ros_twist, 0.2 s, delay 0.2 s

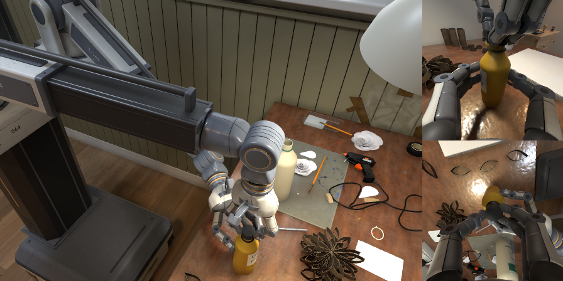R 738 -103 157, 0 0 -100, -99 16 0, 18, tips 0 -18 144, 12 20 146, -12 16 146. L 727 -92 90, 72 -67 -17, -68 -73 0, 44, tips 0 34 145, 12 -27 147, -12 -26 146. Camera 830 -484 750, -33 67 -66, 90 44 0

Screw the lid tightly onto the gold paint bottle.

right_twist: {linear: {x: -0.003, y: 0.003, z: -0.019}, angular: {x: 0.00, y: 0.00, z: -0.06}}
right_gripper: {position: 0.003}
right_thumb: {thumb_x: 0.000, thumb_y: 0.000, thumb_z: 0.000}
right_index: {index_x: 0.000, index_y: 0.000, index_z: 0.000}
right_middle: {middle_x: 0.000, middle_y: 0.000, middle_z: 0.000}
left_twist: {linear: {x: 0.000, y: 0.000, z: 0.000}, angular: {x: 0.00, y: 0.00, z: 0.00}}
left_gripper: {position: 0.029}
left_thumb: {thumb_x: 0.000, thumb_y: 0.000, thumb_z: 0.000}
left_index: {index_x: 0.000, index_y: 0.000, index_z: 0.000}
left_middle: {middle_x: 0.000, middle_y: 0.000, middle_z: 0.000}
